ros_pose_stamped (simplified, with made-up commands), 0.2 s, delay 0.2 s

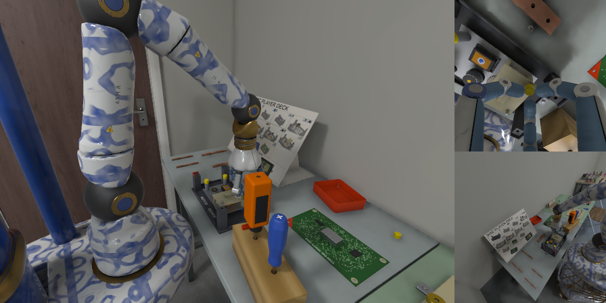R 382 -45 67, 1 0 -100, -6 -100 0, 19, tips 0 -17 132, 15 9 132, -15 8 132. Base. Camera 15 -443 437, 56 73 -40, 79 -61 0
pose: {position: {x: 0.3819, y: -0.0455, z: 0.0666}, orientation: {x: -1.000, y: 0.030, z: -0.006, w: 0.001}}
gripper: {position: 0.0191}
thumb: {thumb_x: 0.0000, thumb_y: -0.0175, thumb_z: 0.1320}
index: {index_x: 0.0154, index_y: 0.0089, index_z: 0.1321}
middle: {middle_x: -0.0153, middle_y: 0.0084, middle_z: 0.1322}
base: {forward: 0.0000, left: 0.0000, turn_left: 0.000}

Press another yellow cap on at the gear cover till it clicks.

pose: {position: {x: 0.3818, y: -0.0455, z: 0.0665}, orientation: {x: -1.000, y: 0.030, z: -0.006, w: 0.001}}
gripper: {position: 0.0098}
thumb: {thumb_x: 0.0000, thumb_y: -0.0126, thumb_z: 0.1320}
index: {index_x: 0.0114, index_y: 0.0069, index_z: 0.1321}
middle: {middle_x: -0.0113, middle_y: 0.0064, middle_z: 0.1322}
base: {forward: 0.0000, left: -0.0002, turn_left: 0.000}
